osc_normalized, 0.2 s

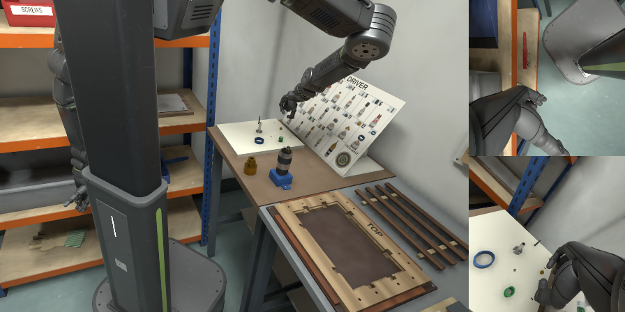R 473 -221 907, 1 0 -100, 61 79 1, 11, tips 14 23 91, 15 56 91, 5 37 63, -8 34 55, -18 33 50. L -111 273 625, -81 -5 -58, -56 -18 81, 81, tips 13 10 103, 18 -89 104, 3 -90 105, -11 -90 102, -24 -88 86. Base. Camera -521 -512 1375, 75 37 -55, 49 -87 9

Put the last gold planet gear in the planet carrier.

[0.132, 0.052, -0.095, 0.003, 0.016, -0.222, 0.72, 0.000, 0.000, 0.000, 0.000, 0.000, 0.000, 0.000, 0.000, 0.000, 0.000, 0.000, 0.000, 0.000, 0.000, 0.000, 0.000, 0.000, 0.000, 0.000, 0.000, 0.000, -1.00, 0.000, 0.000, 0.000, 0.000, 0.000, 0.000, 0.000, 0.000, 0.000, 0.000, 0.000, 0.000, 0.000, 0.000, 0.000, 0.000, 0.000, 0.000]
